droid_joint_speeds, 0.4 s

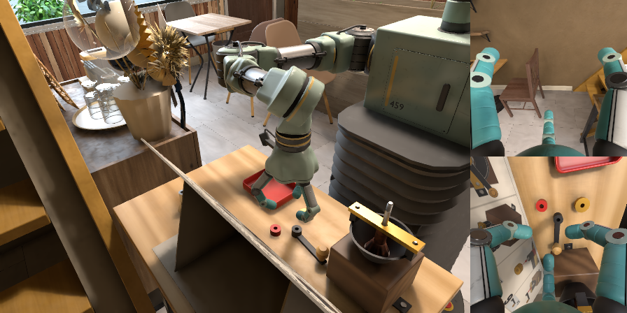R joints 94 15 -84 95 -127 119 77, 477 -9 93, 0 0 -100, -81 59 0, 51, tips 0 -34 135, 29 17 135, -29 17 134. L joints -17 71 72 135 -141 82 -55, 399 509 381, 99 14 -7, 15 -89 44, 142, tips 0 82 147, 71 -41 147, -71 -41 147. Torso joints 244. Base. Camera 802 324 540, -43 -70 -57, -82 56 -7

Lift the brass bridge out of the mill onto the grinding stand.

[0.40, -0.33, 0.05, -0.29, 0.30, 0.13, -0.58, 0.64, 0.000, 0.000, 0.000, 0.000, 0.000, 0.000, 0.000, 0.000, 0.000, 0.00, 0.00, 0.00, 0.00, 0.00, 0.00, 0.00, 0.00, 0.000, 0.000, 0.000, 0.000, 0.000, 0.000, 0.000, 0.000, 0.000, 0.000, 0.000, 0.000, 0.000]
